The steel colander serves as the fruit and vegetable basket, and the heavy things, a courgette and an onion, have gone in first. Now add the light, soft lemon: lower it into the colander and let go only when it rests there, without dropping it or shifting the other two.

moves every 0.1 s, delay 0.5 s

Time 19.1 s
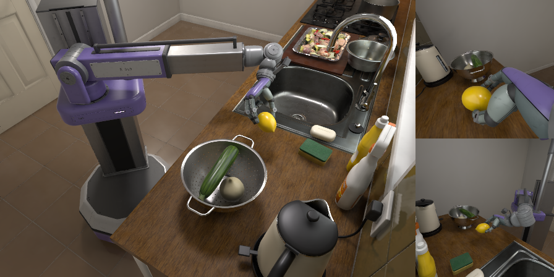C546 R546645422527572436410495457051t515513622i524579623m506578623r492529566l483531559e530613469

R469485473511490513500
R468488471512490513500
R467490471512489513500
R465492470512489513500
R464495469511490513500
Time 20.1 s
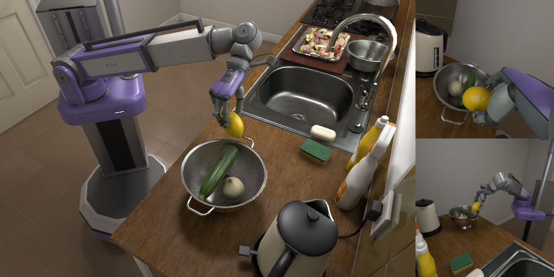C546 R516628397505597477436485425051t515513622i524579623m506578623r492529566l483531559e506591439

R484501488
R491500494
hold
hold
hold
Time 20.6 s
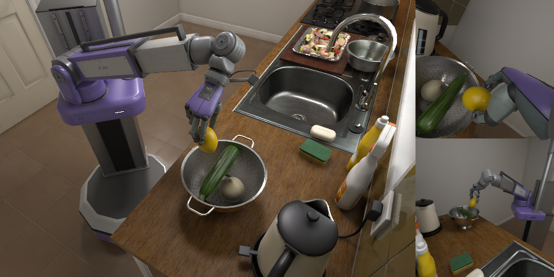C546 R498628382489599494450489414051t515513622i524579623m506578623r492529566l483531559e493589422

hold
hold
R499499501
hold
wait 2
R498505501
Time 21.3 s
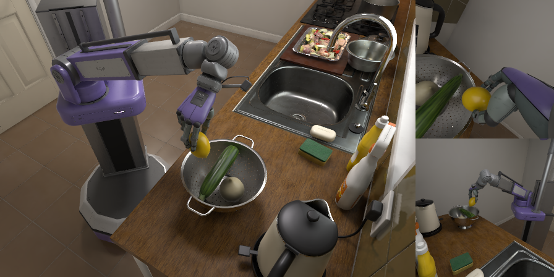C546 R494629379488599494451489414051t515513622i524579623m506578623r492529566l483531559e490590419

R498512501
R499520501500499500500
R500524500
R500526500
R501526500
R502524500
R502521499
R502519499
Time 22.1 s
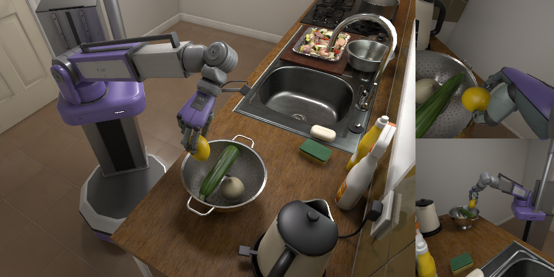C546 R494633379487599494451489414051t515513622i524579623m506578623r492529566l483531559e490594420

R503517498
R504515499
R504514498
R504513498
R504511497
